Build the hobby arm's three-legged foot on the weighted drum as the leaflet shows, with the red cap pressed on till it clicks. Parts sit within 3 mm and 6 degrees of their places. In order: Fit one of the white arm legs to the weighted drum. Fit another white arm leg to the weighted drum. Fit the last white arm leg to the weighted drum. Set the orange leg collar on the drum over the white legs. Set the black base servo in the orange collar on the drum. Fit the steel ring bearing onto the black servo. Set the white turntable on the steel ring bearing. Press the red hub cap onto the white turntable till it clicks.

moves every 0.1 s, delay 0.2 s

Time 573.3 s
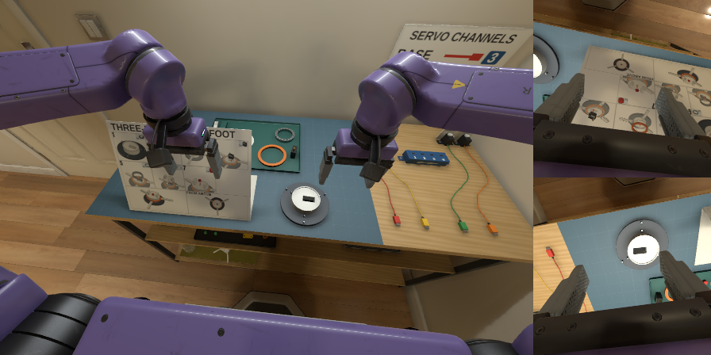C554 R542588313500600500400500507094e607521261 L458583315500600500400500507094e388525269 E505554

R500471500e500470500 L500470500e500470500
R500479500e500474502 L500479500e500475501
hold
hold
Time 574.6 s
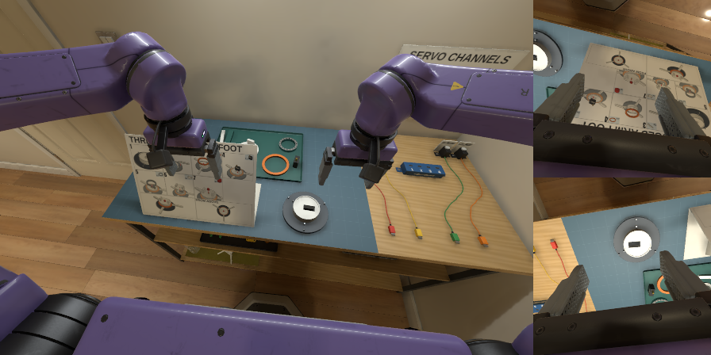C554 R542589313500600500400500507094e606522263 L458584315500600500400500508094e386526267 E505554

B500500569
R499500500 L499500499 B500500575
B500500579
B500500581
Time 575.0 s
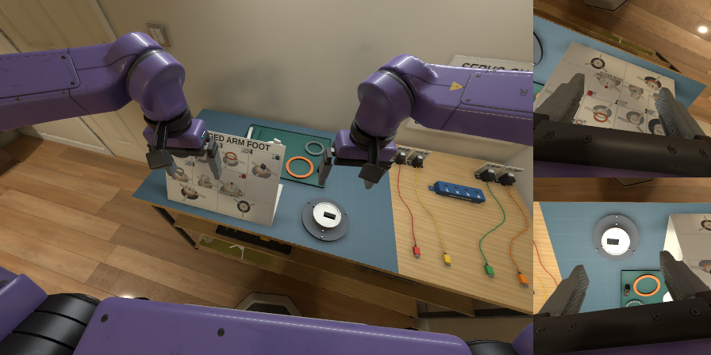C554 R542589313500600500400500507094e605522264 L458584315500600500400500508094e386526266 E505554

R499499500 B500500582
B500500580
B500500576
B500500571
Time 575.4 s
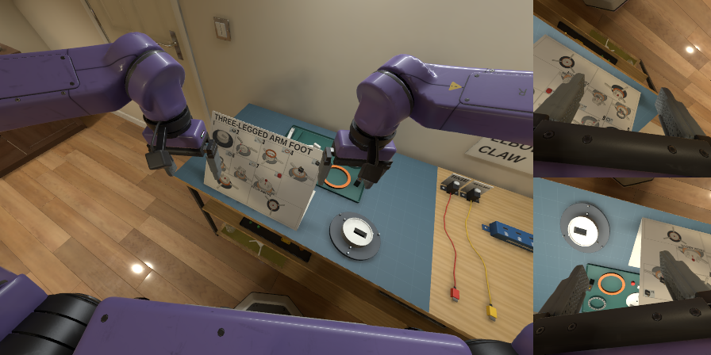C554 R542589313501600500400501507094e605522264 L457584315500600500400500508094e386526265 E505554

B500500564
R501500500 B500500555
B500500545
B500500533
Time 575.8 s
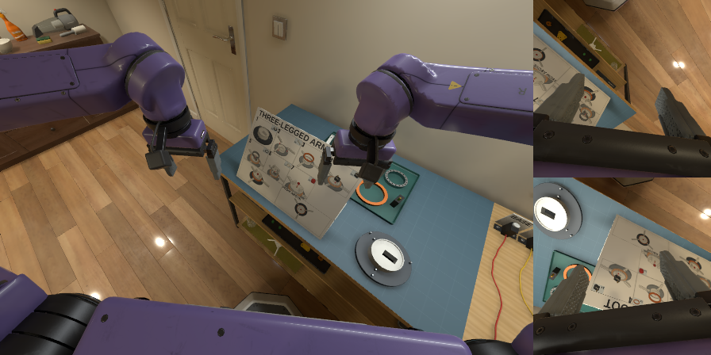C554 R542589313501600500400501507094e606522263 L458584315500600500400500508094e387526267 E505554

R502500499 B500500521
L502499500 B501500509
R502500499 B510500502
L502500501 B525500499
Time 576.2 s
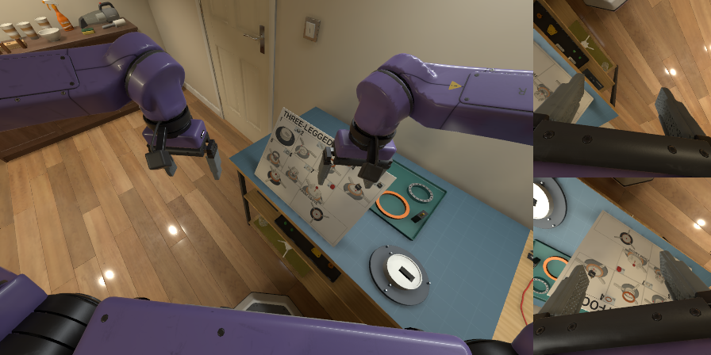C554 R542589313501600500400501507094e607522261 L458584315500600500400500508094e388526269 E505554

B539500499
B546500499
B545500500
B534500500
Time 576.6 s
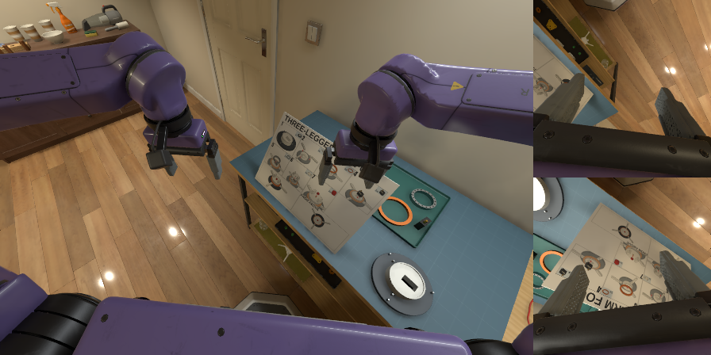C554 R542589314500600501400500507094e607522265 L458583315500600501400500508094e388526273 E505554

B517500500
B504500497
B499500491
B499500483
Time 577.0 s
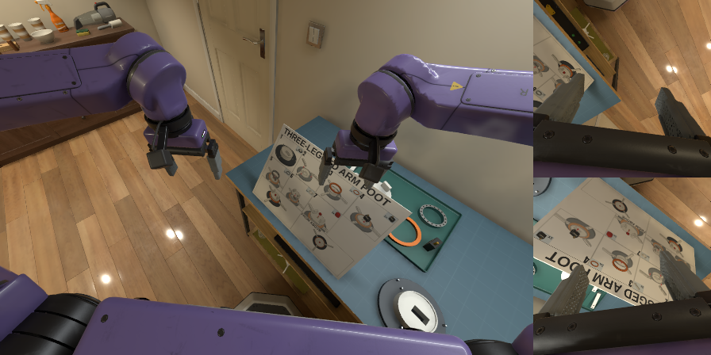C554 R542589313500600499400500507094e607522259 L458584314500600499400500507094e388526267 E505554

B500500475
R502502505 B500500468
L502500502 B500500461
B500500455
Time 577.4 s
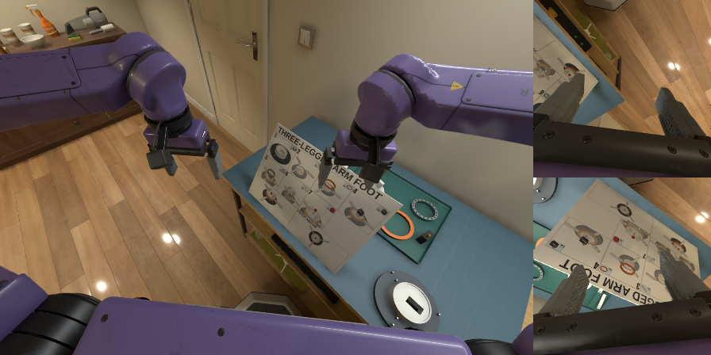C554 R542589313501600500400501507094e608522259 L458584315500600500400500508094e389526270 E505554

R501499496 B500500449
B500500443
B500500438
B500500433
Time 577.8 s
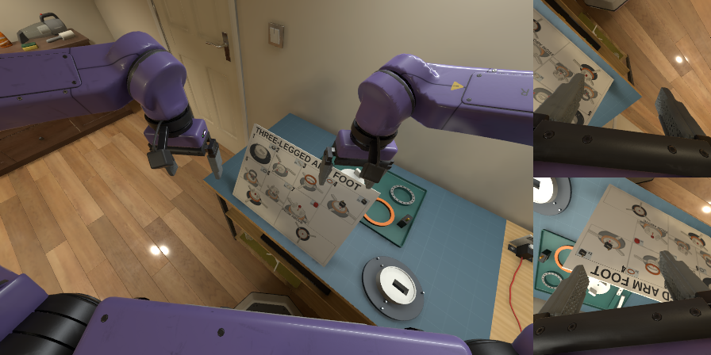C554 R543589313501600500400500507094e608522259 L458584315500600500400500508094e389526272 E505554

B500500428
B500500423
B500500420
L501500500 B500500417
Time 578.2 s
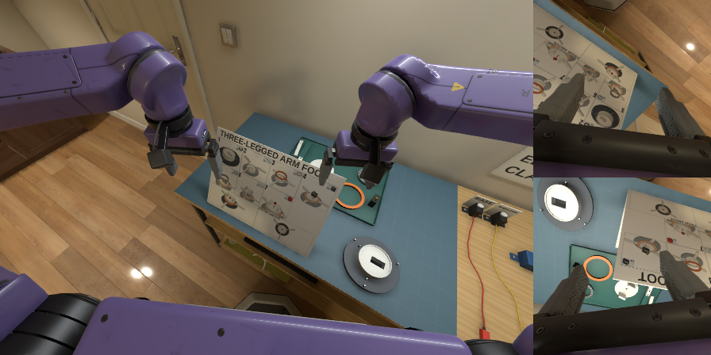C554 R543589313501600500400501507094e609522257 L458584315500600500400500508094e390526272 E505554

B500500415
B500500413
B500500412
R501499499 B500500411
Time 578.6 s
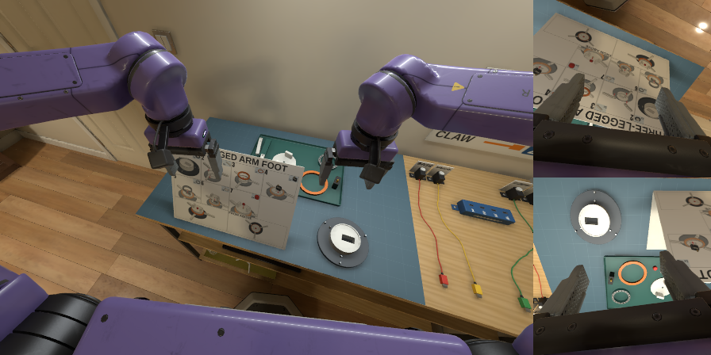C554 R543589313500600500400500507094e609522257 L458584315500600500400500508094e390526273 E505554

B500500411
B500500412
B500500414
B500500416
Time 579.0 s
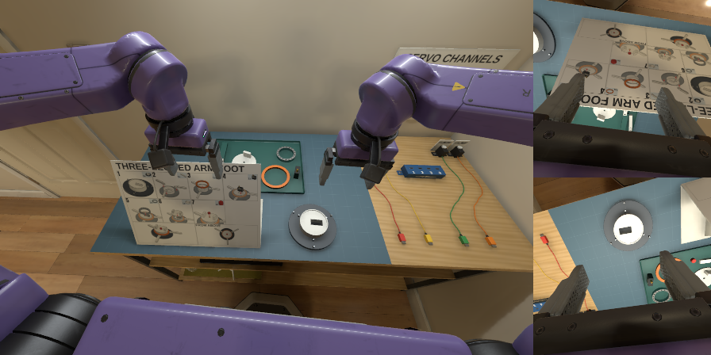C554 R543589313500600500400500507094e609522257 L458584315500600500400500508094e390526273 E505554

B500500418
B500500421
B500500425
B500500430
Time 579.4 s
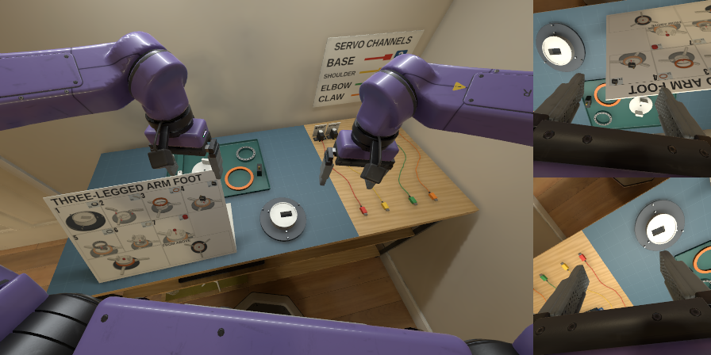C554 R543589313500600500400500507094e609522257 L458584315500600500400500508094e390526272 E505554

R499500500 B500500434
B500500440
B500500445
L499500499 B500500452
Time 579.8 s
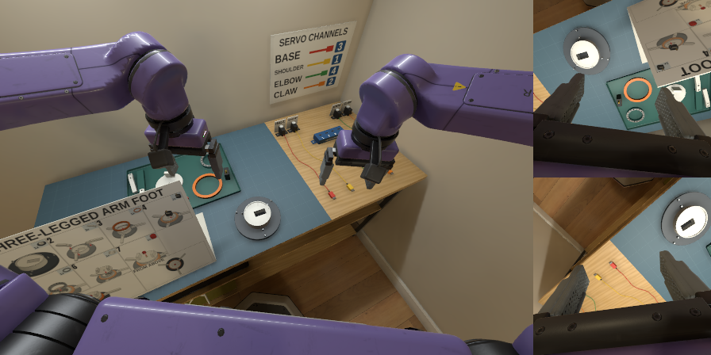C554 R543589313500600500400500507094e608522258 L458584315500600500400500508094e389526272 E505554

B500500458
B500500465
R499500500 B500500471
L499500500 B500500478
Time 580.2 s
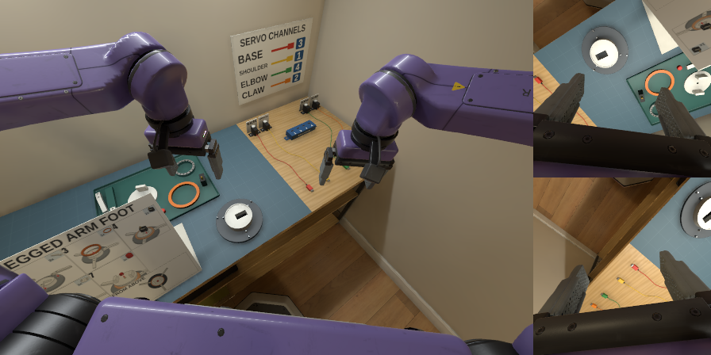C554 R543589313500600500400500507094e608522259 L458584315500600500400500508094e388526270 E505554

B500500486
R499500500 L499500500
hold
hold
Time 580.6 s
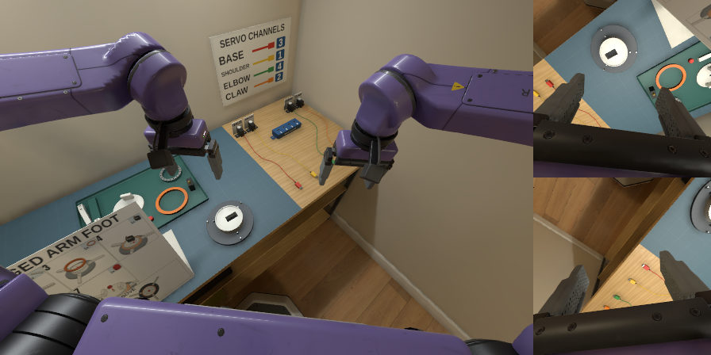C554 R542589313500600500400500507094e607522261 L458584315500600500400500508094e388526269 E505554

B500500500 E505500
E526499
R501500500 E558497
E591496
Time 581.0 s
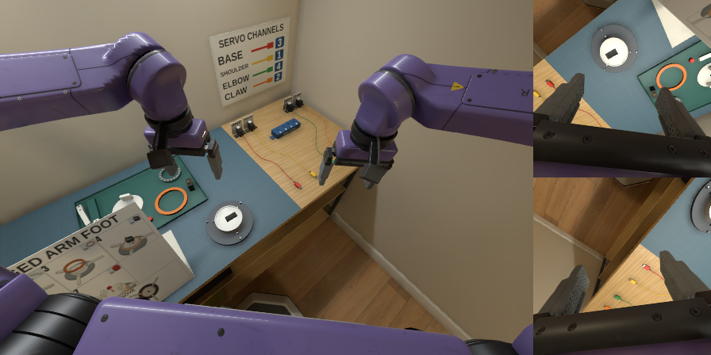C554 R543589313501600500400501508094e608522260 L459584315500600500400500508094e388526270 E506554

E613495
E615495
E598496
E564497
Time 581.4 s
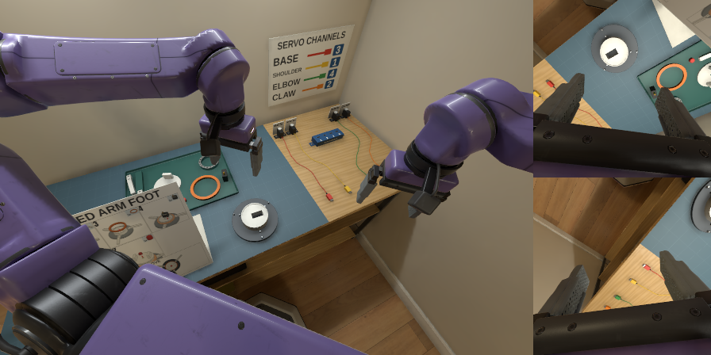C553 R570589292501600500410500543094e611522219 L492584324500600500410500543094e410526306 E527553

hold
hold
hold
hold
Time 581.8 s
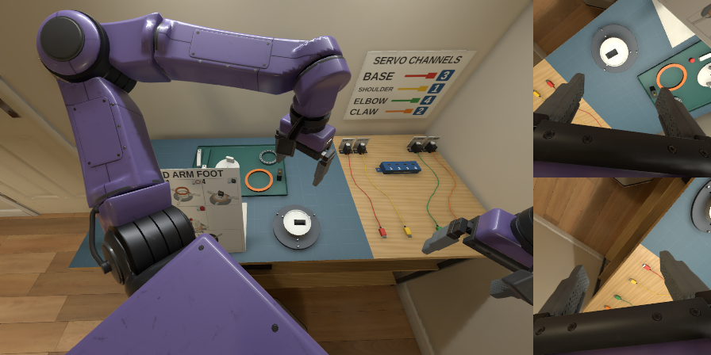C552 R584590270501600500425500566094e604523189 L518584322500600500425500566094e434527328 E542552

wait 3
L501501502501500500500
L504504508502499499500
L509510517505497497500
L514516529509496495500e507498501
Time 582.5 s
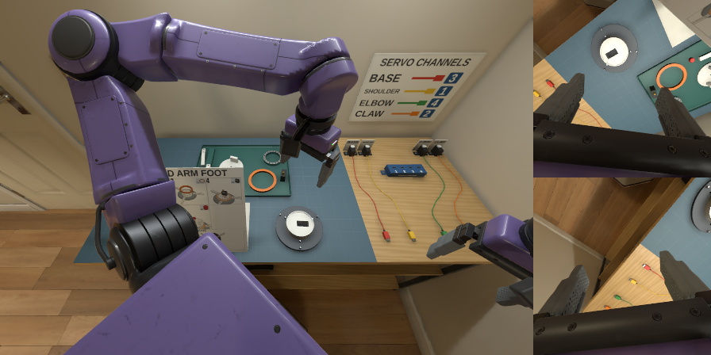C552 R585590269501600500425500567094e604523188 L519585322500600501425499567094e435527328 E543552

L519523541513494494500e509496500
L523528552516494492500e512494499
L525532563519494490500e514495500
L526534571522495488500e516495501
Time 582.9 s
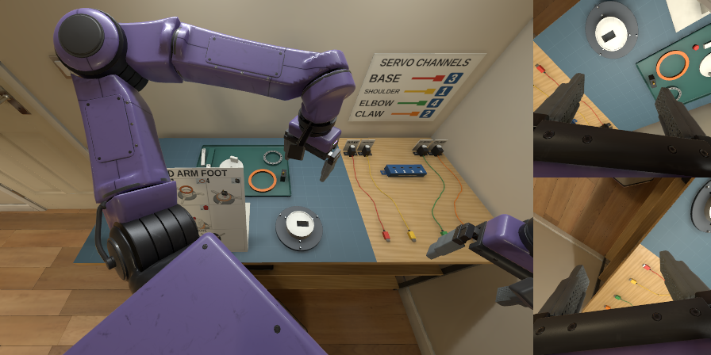C552 R585590269501600500425501567094e604523188 L524591333505599512422496562094e438526329 E543552

L524536577524497487500e517496501
L522536579525501486500e519496501
L518537578525505486500e520496501
L514536573523510487500e521496500
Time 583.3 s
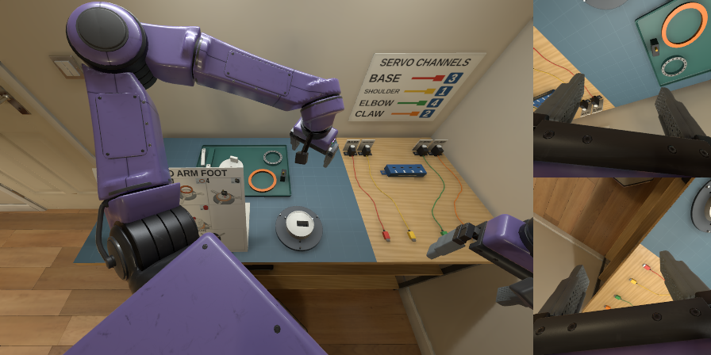C552 R585590269501600500425501567094e604523188 L531602357516592536418491557094e444524329 E543552

L508538564520515489500e523496500
L501539553516519492500e523496499
L492542540510523496500e523496499
L481545527504526500500e523497498
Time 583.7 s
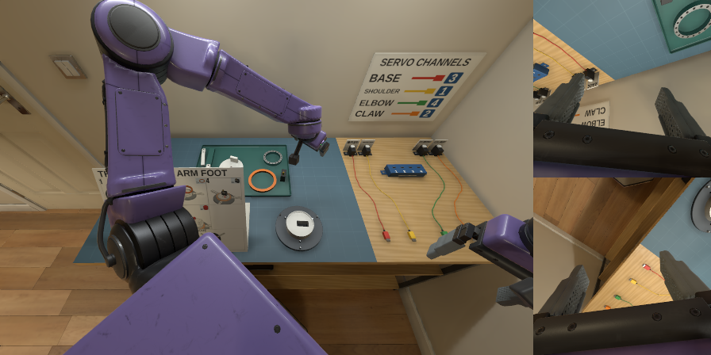C552 R585590269501600500425500567094e604523188 L535614378532579553425487565094e451523330 E543552

L470548515498527505500e522498498
L457549505493527509500e522499498
L445547497489525514500e521499498
L434543491486522518500e520499497
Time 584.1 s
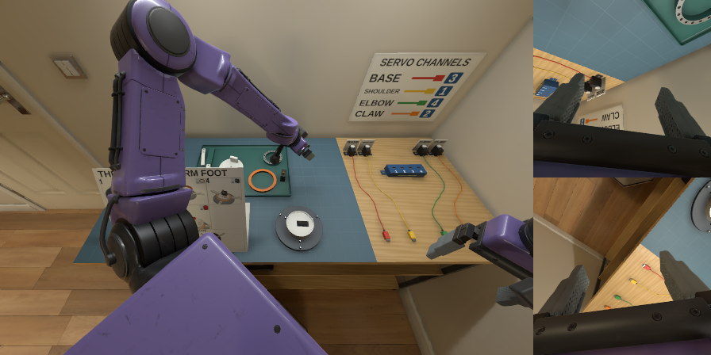C552 R585590269501600500425500567094e604523188 L527629385544579543447484583094e458523329 E543552

L426537486484518521500e520499497
L423529485483514523500e519499496
L424521485484511523500e518499497
L429513487485508522500e516499497
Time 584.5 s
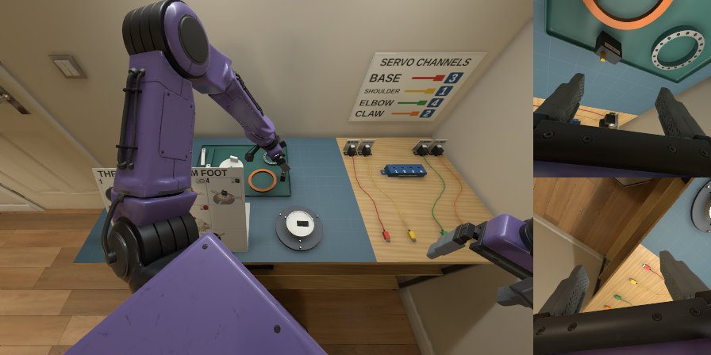C552 R585589269501600500425500567094e604523188 L506642382534592520469490595094e464522329 E543552

L438507489488506519500e514500497
L451502491490504516500e511500498
L466500494493503511500
L481499497496501507500
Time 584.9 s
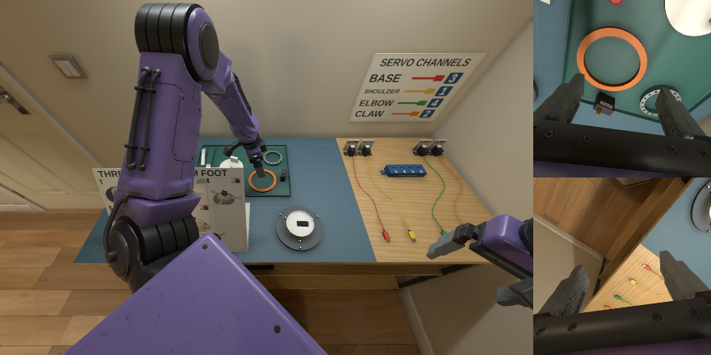C552 R585590269501600500425501567094e604523188 L486645377515599504478499598094e468522328 E543552

hold
L498500499
hold
hold
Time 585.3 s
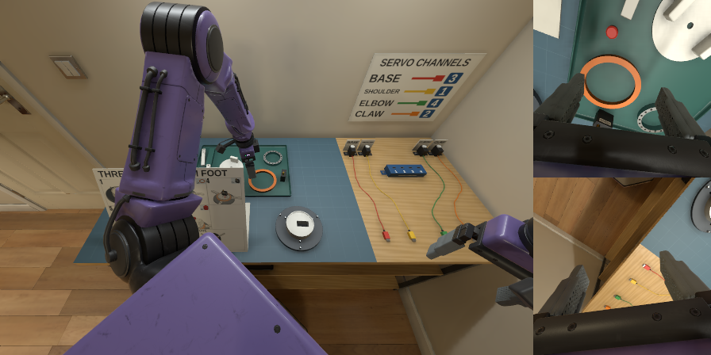C552 R585590269501600500425500567094e604523188 L481645377509600500479502598094e469522328 E543552

hold
L476503507500504499460
L452506512501508497460
L429508509501512496460
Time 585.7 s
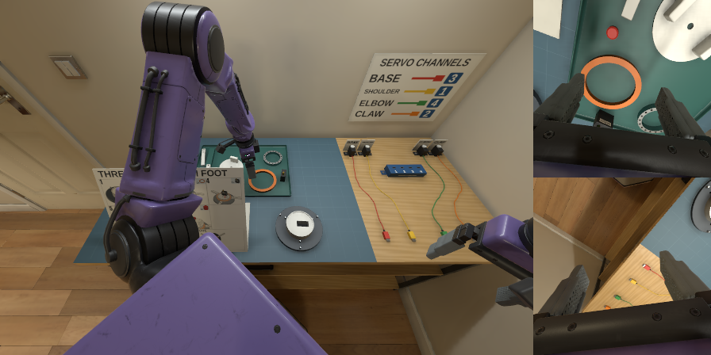C552 R585590269501600500425500567094e604523188 L480645377509600500480501598076e468522328 E543552

L420510497501514495478
L422511481502514495500
L433510469502513496500
L456507472
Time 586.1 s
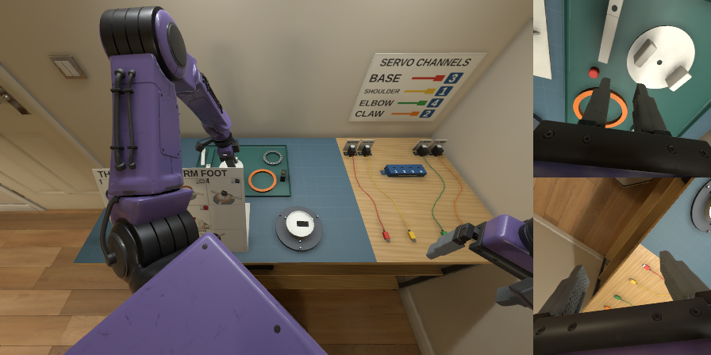C552 R585590269501600500425501567094e605523187 L457648377514599500493501600032e448524329 E543552

L477504482
hold
hold
hold
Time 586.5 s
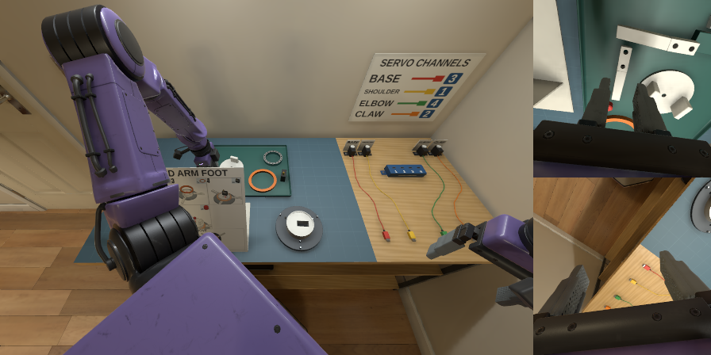C552 R585590269501600500425500567094e604523188 L446650370516599501501499600032e437524327 E543552

hold
L500512499
L501524499
L501531500499501500500
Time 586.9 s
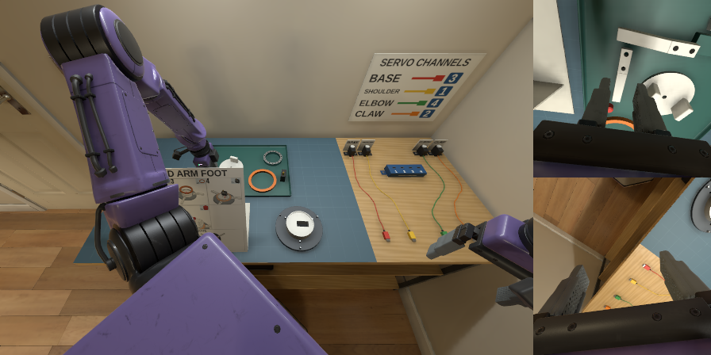C552 R585590269501600500425500567094e604523188 L446650370516599500501499600032e437524327 E543552

L501530501
L500526501
L500521500
L500514499
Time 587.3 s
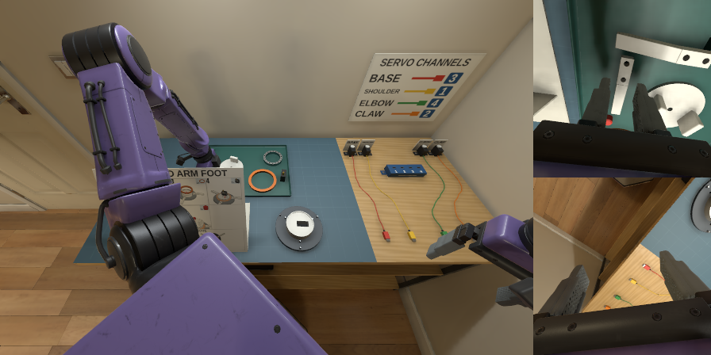C552 R585590269501600500425501567094e604523188 L446660370516599499502501600032e436531331 E543552

L500507499501500500468
L500503500
hold
hold
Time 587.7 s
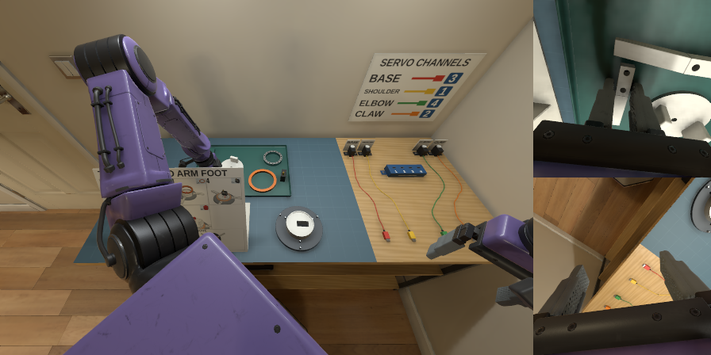C552 R585590269501600500425500567094e604523188 L446663370516599500502500600015e435534333 E543552

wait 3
Le492502498
Le484504496
Le477506494
Le474507492
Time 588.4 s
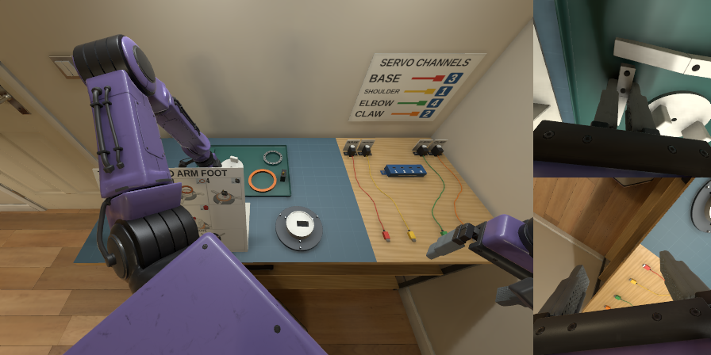C552 R585590269501600500425500567094e604523188 L446663370516599500502500600015e433534333 E543552

Le473509492
Le472510491
L500493500500498500500e477504489
L500480500499496501500e487491487
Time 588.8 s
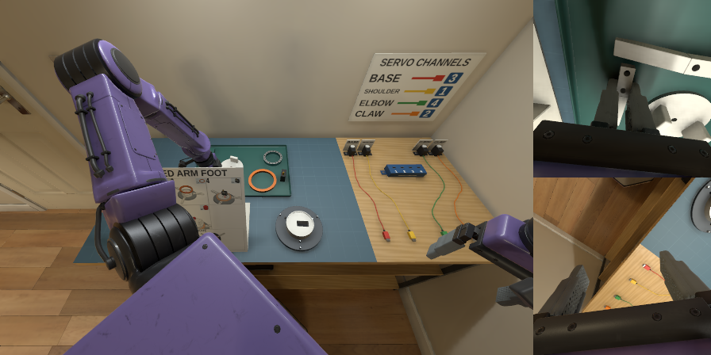C552 R585590269501600500425500567094e604523188 L446663370516599500502500600015e425536330 E543552

L508465505498490501500
L521452512497482502500
L537451522496471502500
L553460531495462503500
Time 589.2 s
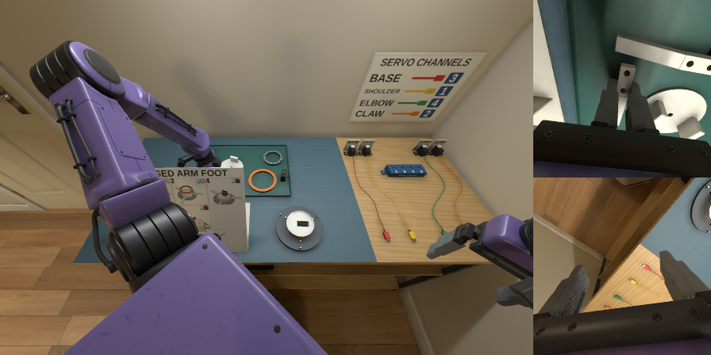C552 R585590269501600500425501567094e604523188 L447657371515599500496501600015e424532326 E543552

L566474536494454503500
L575487537493449503500
L580495528494445502500
L584499513494441502500
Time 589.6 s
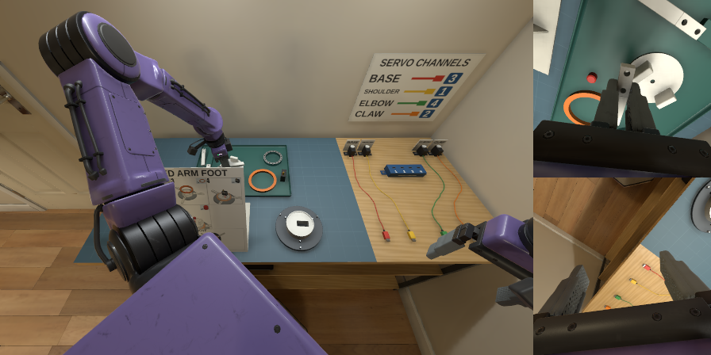C552 R585590269501600500425501567094e604523188 L462644381511599500455505589015e442526330 E543552

L582500491495439503500
L575500469495438503500
L564500449496438503500
L553501435497437503500
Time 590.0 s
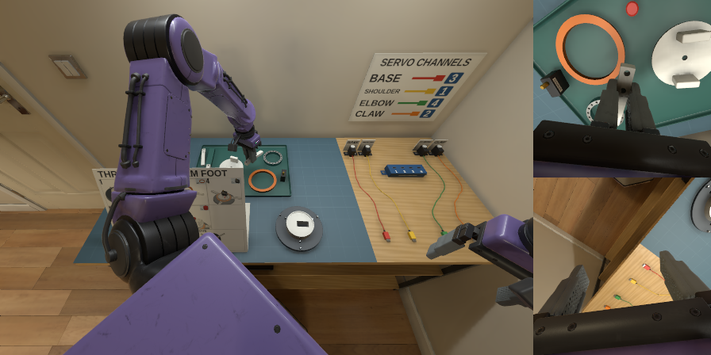C552 R585590269501600500425501567094e604523188 L488644385508600500411507545015e469526330 E543552

L544500427497438504500
L539500424497440504500
L537500422498443503500
L537501422498447503500
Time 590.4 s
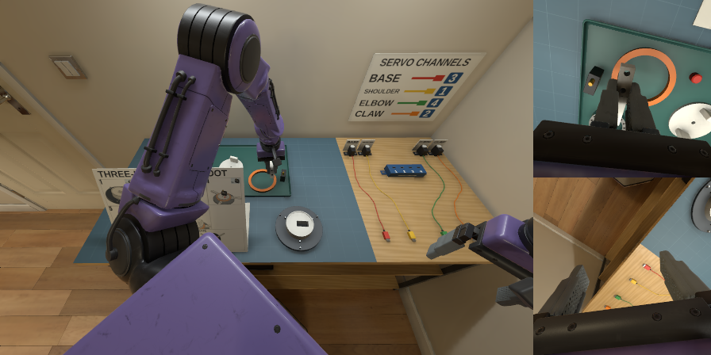C552 R585590269501600500425501567094e604523188 L505644365505600501402505478015e489520316 E543552

L536505423499453503500e531494446
L534509426499460502500e521497458
L528511439499470502500e512498473
L517508461499482501500
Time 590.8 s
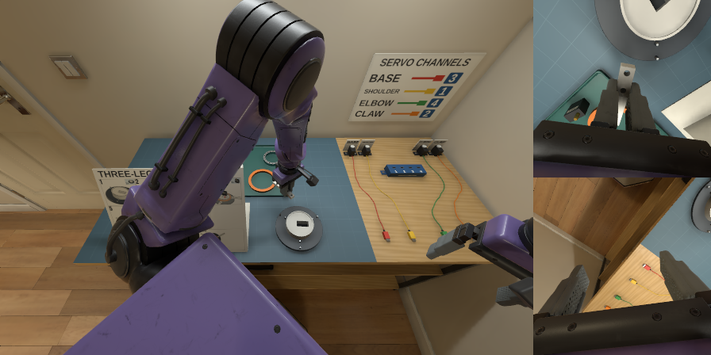C552 R585590269501600500425501567094e604523188 L518645341501600501429501429015e502518299 E543552

hold
hold
L501500499500499499500
hold
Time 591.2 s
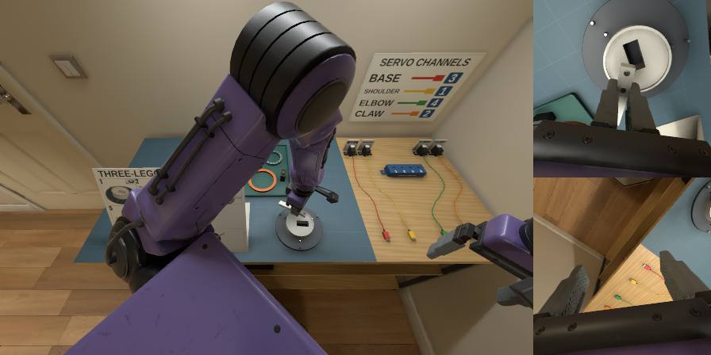C552 R585589269501600500425500567094e604523188 L523647329499600500446500416015e504518295 E543552

hold
hold
hold
hold
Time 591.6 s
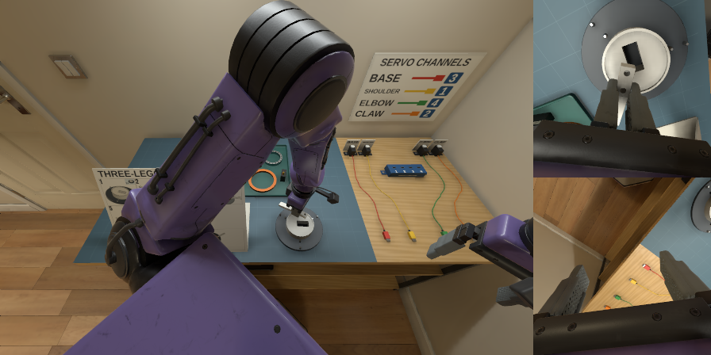C552 R585590269501600500425500567094e604523188 L524647329500600500446500416015e503518295 E543552

L481502507
L463505514
L454511516500499500500
L458517515
L472524509500499501500
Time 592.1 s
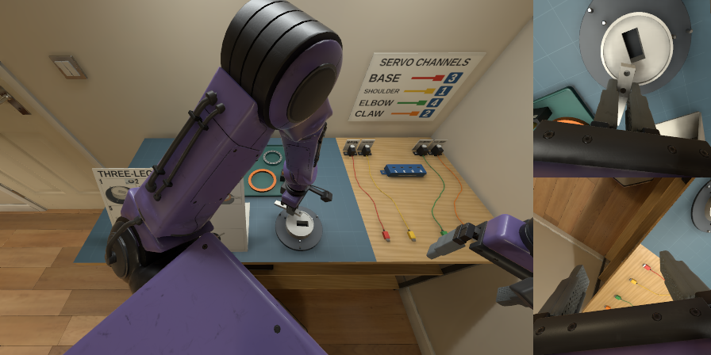C552 R585590269500600500425500567094e604523188 L516648332500600500446500416015e499517301 E543552

L485527505
L495521501
hold
hold
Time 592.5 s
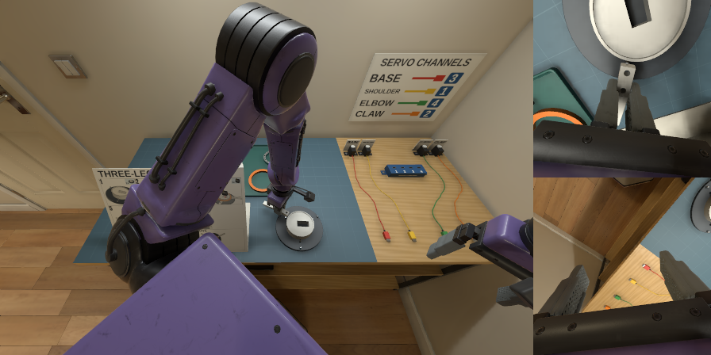C552 R585589269501600500425500567094e604523188 L509656334499600500447500415015e498521309 E543552

L499501500
hold
hold
L501501500
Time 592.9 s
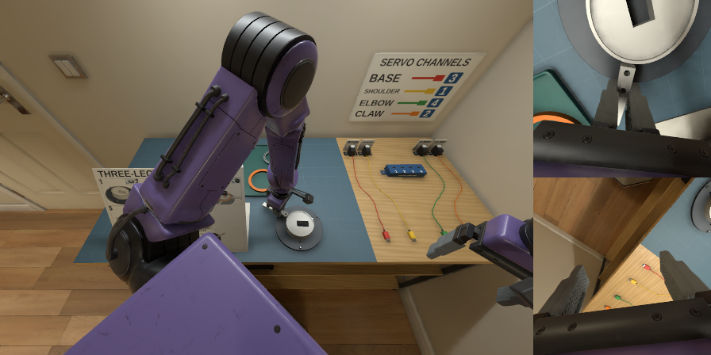C552 R585589269501600500425500567094e604523188 L509657334499600500447500415015e499522310 E543552

L501503499
L501504499
L500505499
L500505499
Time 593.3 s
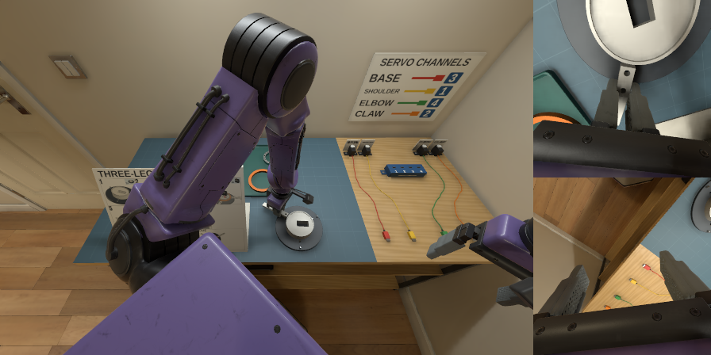C552 R585590269501600500425500567094e604523188 L509658334499600500447500415015e499523310 E543552

L500506499
L500506500
L500506500
L500506500
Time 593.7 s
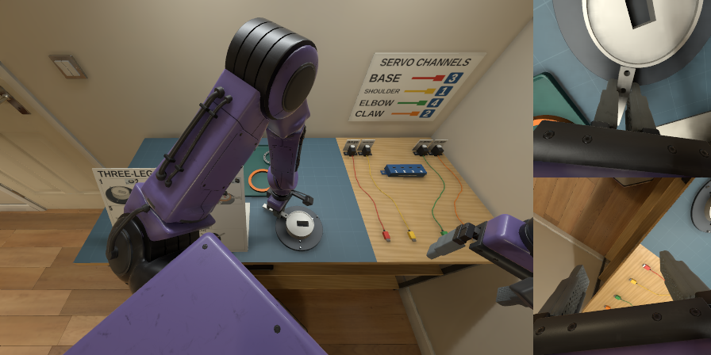C552 R585590269501600500425500567094e604523188 L509660333499600500447500415015e500524311 E543552

L500506500
L500505500
hold
hold
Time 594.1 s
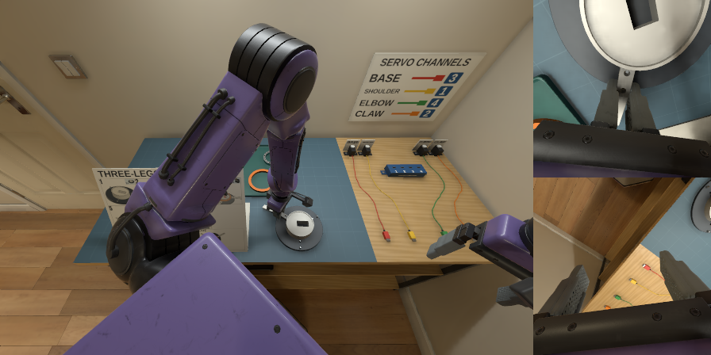C552 R585590269501600500425500567094e604523188 L509661334499600500447500415015e500526312 E543552

hold
L500500500500500500513
hold
hold
hold
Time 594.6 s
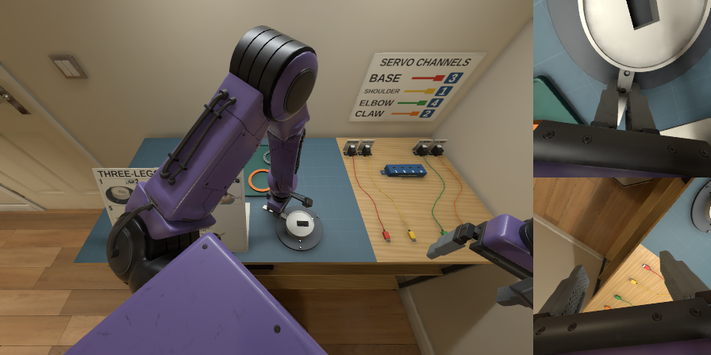C552 R585589269501600500425500567094e604523188 L509662334499600500447500415028e500526313 E543552

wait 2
L500485500
L501471502500499500500
L503458513500493500500
L507455528500485500500
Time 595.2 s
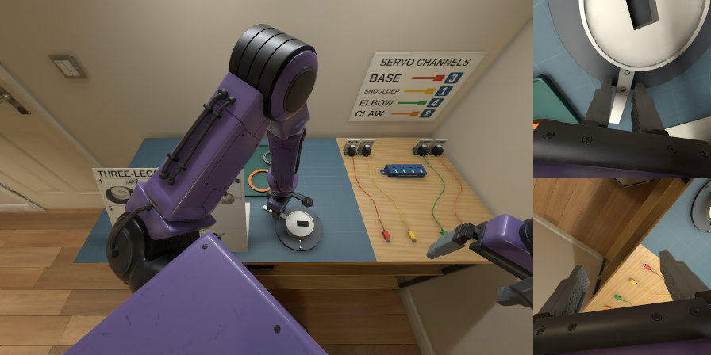C552 R585590269501600500425501567094e604523188 L509658333499600500447500415028e499523310 E543552

L512464549500475500500
L515476567500468500500
L508488579500461500500
L494495582500456500504
